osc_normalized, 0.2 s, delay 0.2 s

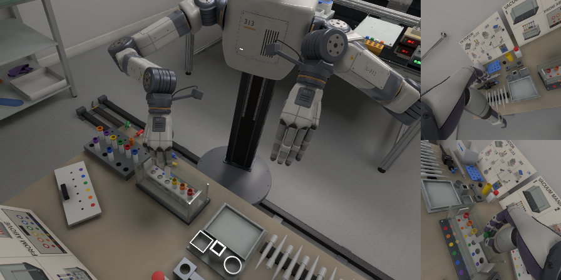R 612 -108 962, 3 7 -100, 92 39 5, 7, tips 14 34 125, 24 57 125, 6 54 125, -10 43 56, -22 42 51. L 565 174 1131, 0 0 -100, -100 0 0, 96, tips 15 12 123, 21 -106 124, 4 -106 125, -13 -107 122, -28 -104 102. Camera 1085 157 1593, -68 -20 -71, -37 92 9

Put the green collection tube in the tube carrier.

[0.000, 0.000, 0.000, 0.000, 0.000, 0.000, 1.00, 0.000, 0.000, 0.000, 0.000, 0.000, 0.000, 0.000, 0.000, 0.000, 0.000, 0.000, 0.000, 0.000, 0.000, 0.000, 0.000, 0.000, 0.000, 0.000, 0.000, 0.000, -1.00, 0.000, 0.000, 0.000, 0.000, 0.000, 0.000, 0.000, 0.000, 0.000, 0.000, 0.000, 0.000, 0.000, 0.000, 0.000]
